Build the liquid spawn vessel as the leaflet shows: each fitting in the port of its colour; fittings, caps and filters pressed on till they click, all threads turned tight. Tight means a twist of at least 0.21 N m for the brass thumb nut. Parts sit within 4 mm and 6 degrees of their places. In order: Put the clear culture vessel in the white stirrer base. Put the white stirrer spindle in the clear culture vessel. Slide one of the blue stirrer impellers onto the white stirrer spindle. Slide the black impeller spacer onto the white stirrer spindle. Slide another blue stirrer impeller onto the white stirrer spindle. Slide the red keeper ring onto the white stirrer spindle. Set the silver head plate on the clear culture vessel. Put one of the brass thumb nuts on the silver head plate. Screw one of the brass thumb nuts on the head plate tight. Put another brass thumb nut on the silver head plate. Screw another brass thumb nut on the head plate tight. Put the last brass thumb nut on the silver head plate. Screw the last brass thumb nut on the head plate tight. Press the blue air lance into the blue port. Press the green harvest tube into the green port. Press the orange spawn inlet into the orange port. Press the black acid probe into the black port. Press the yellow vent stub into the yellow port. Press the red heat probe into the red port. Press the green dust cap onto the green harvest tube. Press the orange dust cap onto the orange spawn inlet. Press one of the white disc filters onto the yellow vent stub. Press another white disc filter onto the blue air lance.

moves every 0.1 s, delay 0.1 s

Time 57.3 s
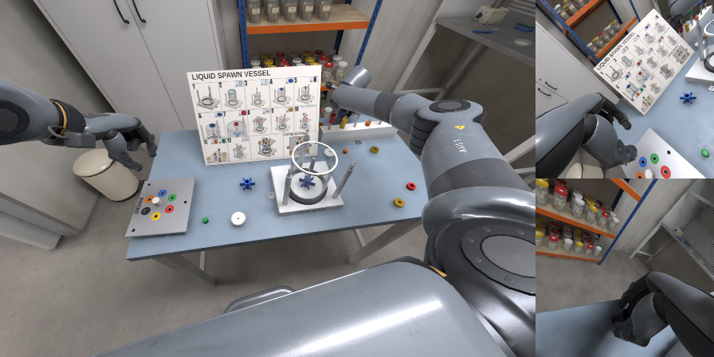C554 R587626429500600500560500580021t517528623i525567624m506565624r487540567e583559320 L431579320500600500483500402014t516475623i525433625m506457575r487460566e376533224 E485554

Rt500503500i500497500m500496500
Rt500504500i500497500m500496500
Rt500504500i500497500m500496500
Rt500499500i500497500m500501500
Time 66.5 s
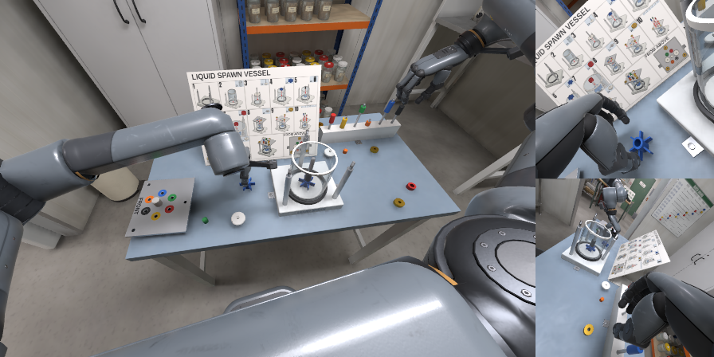C554 R611579382500600500400500509025t516526623i525567624m506567624r487540566e605535302 L483617339500600500510500401032t516487623i527420625m506457575r487460566e402559283 E485554

hold
L500506500500499500500t501494500i500505500
L499512500500498500500
R500500500 L499518499i499505500
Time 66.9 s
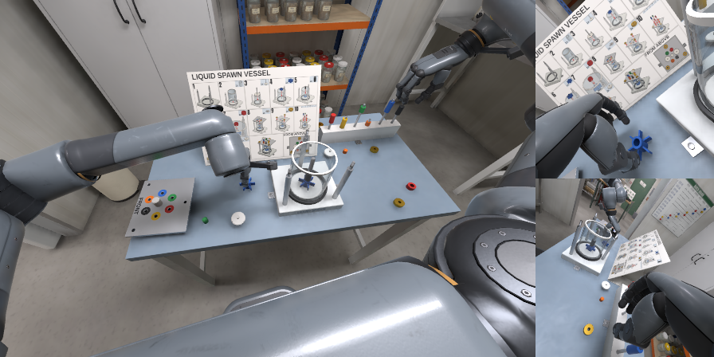C554 R611579382500600500400500509025t516526623i525567624m506567624r487540566e605535302 L483621339500600500512500401025t517482623i526425625m506457575r487460566e402560283 E485554

L499521499t500496500i500505500
L500518500t500497500i500505500
L500514500t500497500i500505500
L500508500t500497500i500505500
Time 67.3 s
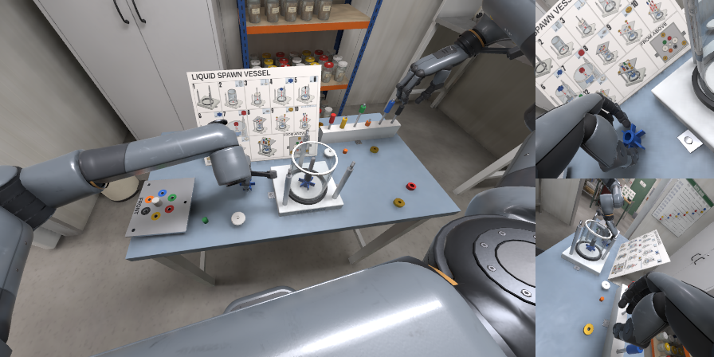C554 R611579382500600500400500509025t516526623i525567624m506567624r487540566e605535302 L483628339500600500512500401020t517479623i526430625m506457575r487460566e403564282 E485554

Lt500496500i500506500
Lt500496500i500506500
Lt500496500i500506500
Lt500496500i500506500
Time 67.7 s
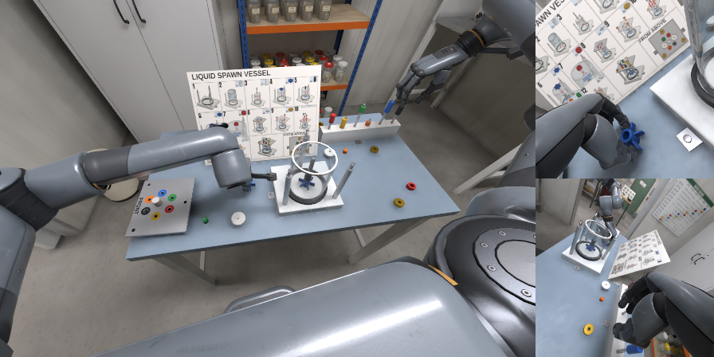C554 R611579382500600500400500509025t516526623i525567624m506567624r487540566e605535302 L483629339500600500512500401012t517475624i525437625m506457575r487460566e403564282 E485554

Lt500496500i500506500
Lt500498500i500502500
Lt500493498i499508497m500500499
Lt501486496i499515494m500500497r500500497
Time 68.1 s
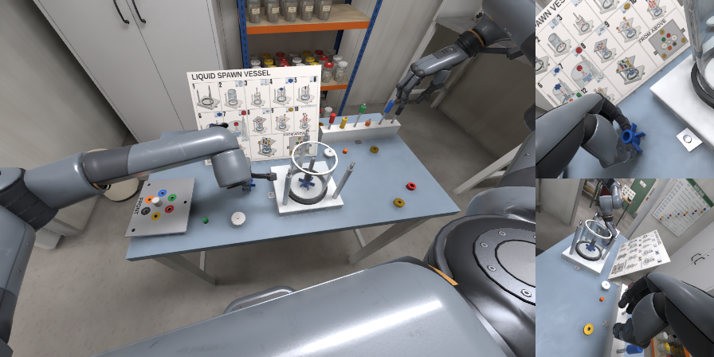C554 R611579382500600500400500509025t516526623i525567624m506567624r487540566e605535302 L483629339500600500512500401009t517474624i525440625m506457575r487460566e403564282 E485554

L500498500t502480494i498519491
L500490500m500500497r500500497
L500478500500501500500t504481494i498519492m500500497r500500497
L502464499500503500500i498518493m500500497r500500497
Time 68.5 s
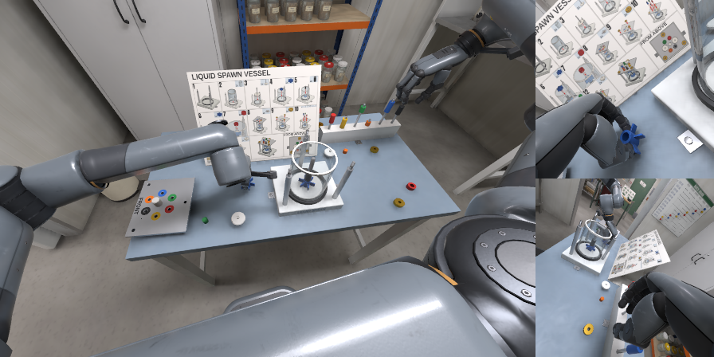C554 R611579382500600500400500509025t516526623i525567624m506567624r487540566e605535302 L483624339500600500511500401006t514472623i524442624m506456571r487460563e403562282 E485554

L505452499500504500500m500500497r500500497
L512444499500507500500
R500500500 L517442498499509500500t505482495i498519492m500500497r500499497
L523444498499511500500
